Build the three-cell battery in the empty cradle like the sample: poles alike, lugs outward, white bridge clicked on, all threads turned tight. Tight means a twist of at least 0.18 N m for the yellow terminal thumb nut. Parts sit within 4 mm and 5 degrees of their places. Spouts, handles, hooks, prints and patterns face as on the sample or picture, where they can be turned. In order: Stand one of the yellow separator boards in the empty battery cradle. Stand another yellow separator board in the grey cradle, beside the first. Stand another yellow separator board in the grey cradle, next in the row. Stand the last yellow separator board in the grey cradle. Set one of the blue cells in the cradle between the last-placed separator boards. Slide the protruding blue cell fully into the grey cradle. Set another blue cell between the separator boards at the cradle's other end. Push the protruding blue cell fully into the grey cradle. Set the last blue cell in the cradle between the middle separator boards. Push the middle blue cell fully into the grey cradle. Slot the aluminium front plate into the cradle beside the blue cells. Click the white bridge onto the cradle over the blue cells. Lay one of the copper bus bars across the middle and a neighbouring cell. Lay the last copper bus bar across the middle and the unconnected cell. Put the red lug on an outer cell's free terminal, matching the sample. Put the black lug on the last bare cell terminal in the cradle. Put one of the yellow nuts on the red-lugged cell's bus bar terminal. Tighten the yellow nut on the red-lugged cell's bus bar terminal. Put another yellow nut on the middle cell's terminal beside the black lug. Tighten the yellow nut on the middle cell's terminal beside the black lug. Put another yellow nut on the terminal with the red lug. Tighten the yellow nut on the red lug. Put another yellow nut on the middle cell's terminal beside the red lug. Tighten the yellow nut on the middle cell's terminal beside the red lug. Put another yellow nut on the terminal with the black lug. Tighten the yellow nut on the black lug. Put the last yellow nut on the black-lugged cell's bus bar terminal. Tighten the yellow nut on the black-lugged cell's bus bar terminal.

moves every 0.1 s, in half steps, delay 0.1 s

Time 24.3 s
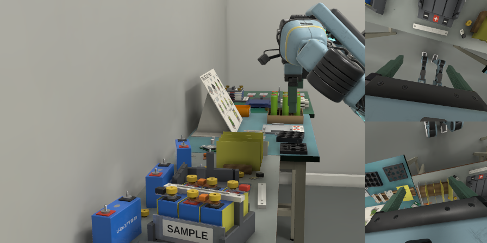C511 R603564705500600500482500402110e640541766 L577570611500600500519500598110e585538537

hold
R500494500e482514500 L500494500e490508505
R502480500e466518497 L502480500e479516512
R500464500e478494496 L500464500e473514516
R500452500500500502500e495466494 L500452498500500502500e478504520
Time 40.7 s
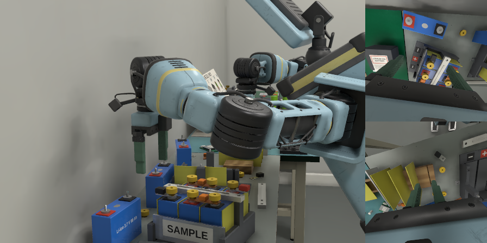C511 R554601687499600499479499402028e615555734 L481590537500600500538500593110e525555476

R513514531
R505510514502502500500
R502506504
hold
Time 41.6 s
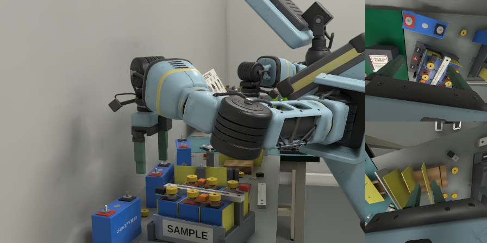C511 R557604695499600500478500402028e624557736 L481590537500600500538500593110e525555476

R494540503500498500500
R498544500
R500540500
R500530500
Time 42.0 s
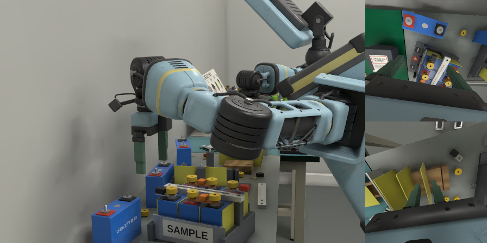C511 R556613695500600500479500402028e623559736 L481590537500600500538500593110e525555476

R500516500
hold
hold
R500500500500500500495
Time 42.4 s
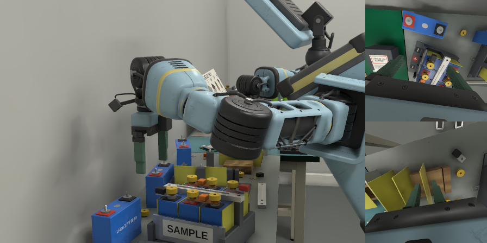C511 R556616695500600500479500402028e623561736 L481590537500600500538500593110e525555476

hold
R500500500500500500495
hold
R500498500500500500495
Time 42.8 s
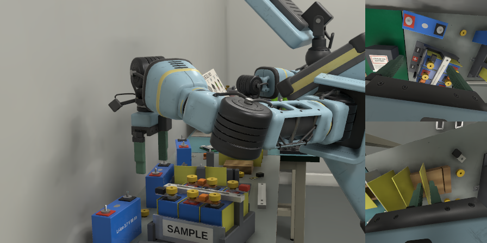C511 R556616695500600500479500402018e623561736 L481590537500600500538500593110e525555476

hold
R500500500500500500496
hold
R500500500500500500497
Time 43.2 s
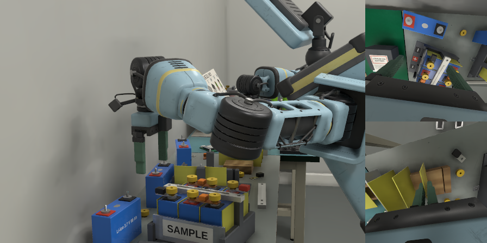C511 R556616695500600500479500402008e623561736 L481590537500600500538500593110e525555476

hold
R500500500500500500497
hold
hold
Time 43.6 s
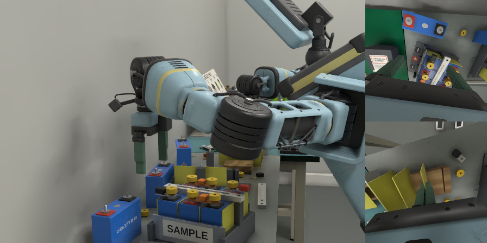C511 R556616695500600500479500402001e623561736 L481590537500600500538500593110e525555476

R500486500500500500505
R500468500
R495446494
R493430485e480470498
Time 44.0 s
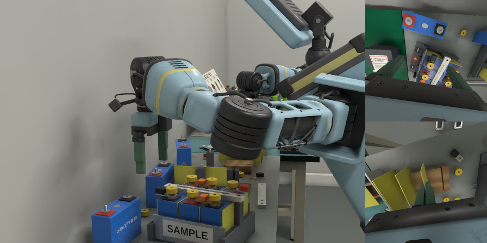C511 R556611695500600500479500402001e623560736 L481590537500600500538500593110e525555476

R480428460
R468436435
R461444421
R460448417
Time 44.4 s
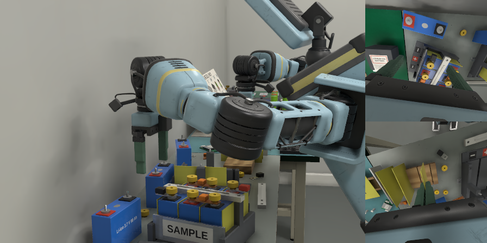C511 R551597685499600500479500402001e614554734 L481590537500600500538500593110e525555476

R460450417e412460464
R460452415e416456457
R460452415e419456451
R458456415
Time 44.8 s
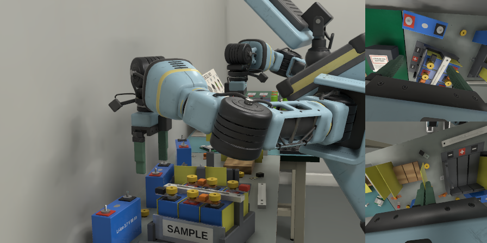C511 R543586666500600500479500402001e595545726 L481590537500600500538500593110e525555476

R456468412
R455484408500498500500
R457506407e428488432
R458528411e434500434
